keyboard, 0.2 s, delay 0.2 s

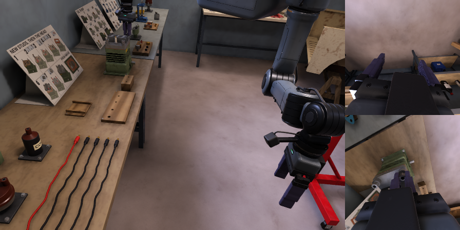R -243 453 1522, 0 100 0, 97 0 -26, 16. L 324 481 408, -11 99 -6, -26 -9 -96, 94. Base. Camera 673, 5 57 82, 100 -8 0

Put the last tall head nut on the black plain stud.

R> e24 x16
